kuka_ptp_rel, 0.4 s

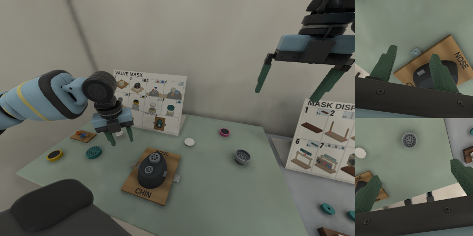R joints 147 6 -86 48 -75 111 -135, 599 -79 315, 0 0 -100, 0 -100 0, 110. L joints 125 78 -81 126 97 -99 97, 395 363 112, -1 0 -100, 75 -66 -1, 52. Torso joints 329. Base. Camera 217 39 444, 71 37 -60, 46 -89 0

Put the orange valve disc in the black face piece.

R: PTP_REL {A1 -0.03, A2 0.21, A3 0.02, A4 0.19, A5 0.01, A6 -0.03, A7 -0.01}
L: PTP_REL {A1 0.05, A2 -0.17, A3 0.02, A4 0.04, A5 0.02, A6 -0.08, A7 0.22}
SET_base({forward 8.0, left 20.4, turn_left 12.56})
